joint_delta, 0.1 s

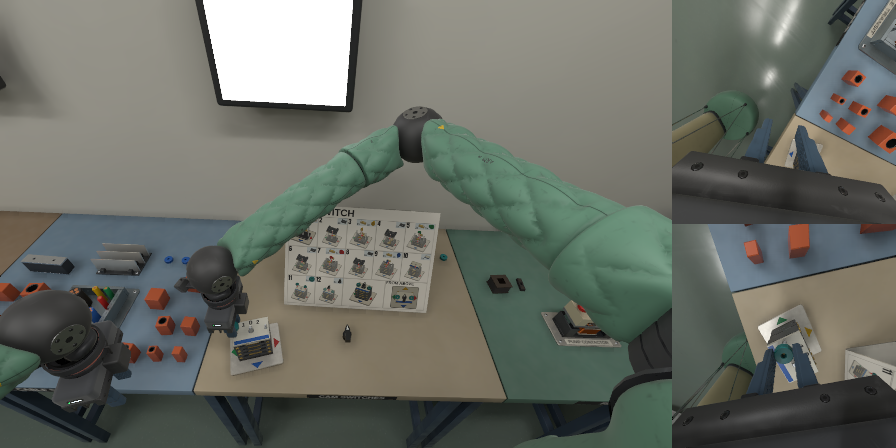R joints 86 28 -107 109 -101 74 -143, 665 11 1017, 0 0 -100, 73 -68 0, 25. L joints 98 53 -112 121 -95 74 -51, 648 222 1101, 0 0 -100, 87 -50 0, 33. Torso joints 874. Base. Camera 274 112 1681, 49 -54 -69, -70 -71 5

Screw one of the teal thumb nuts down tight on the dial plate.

R497501500500496499502495 L500501500500500500500500 B500500500
